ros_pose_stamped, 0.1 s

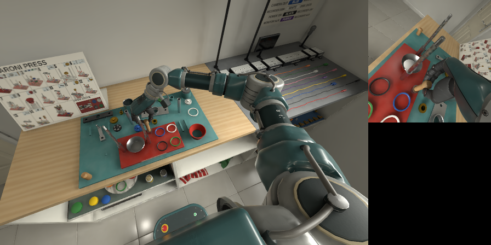R 518 2 123, -1 0 -100, 0 100 0, 16, tips 15 30 124, 24 61 126, 6 62 125, -10 42 56, -22 42 51. Base. Camera 121 -29 639, 53 -20 -83, -36 -93 0
pose: {position: {x: 0.5182, y: 0.0016, z: 0.1227}, orientation: {x: -0.002, y: -1.000, z: -0.002, w: 0.007}}
gripper: {position: 0.0163}
thumb: {thumb_x: 0.0146, thumb_y: 0.0303, thumb_z: 0.1241}
index: {index_x: 0.0238, index_y: 0.0613, index_z: 0.1256}
middle: {middle_x: 0.0063, middle_y: 0.0619, middle_z: 0.1251}
ring: {ring_x: -0.0101, ring_y: 0.0421, ring_z: 0.0561}
little: {little_x: -0.0221, little_y: 0.0417, little_z: 0.0508}
base: {forward: 0.0000, left: 0.0000, turn_left: 0.000}

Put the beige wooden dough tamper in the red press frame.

pose: {position: {x: 0.5183, y: 0.0010, z: 0.1172}, orientation: {x: -0.002, y: -1.000, z: -0.002, w: 0.007}}
gripper: {position: 0.0018}
thumb: {thumb_x: 0.0160, thumb_y: 0.0463, thumb_z: 0.1191}
index: {index_x: 0.0219, index_y: 0.0523, index_z: 0.1232}
middle: {middle_x: 0.0060, middle_y: 0.0550, middle_z: 0.1220}
ring: {ring_x: -0.0105, ring_y: 0.0415, ring_z: 0.0568}
little: {little_x: -0.0218, little_y: 0.0417, little_z: 0.0507}
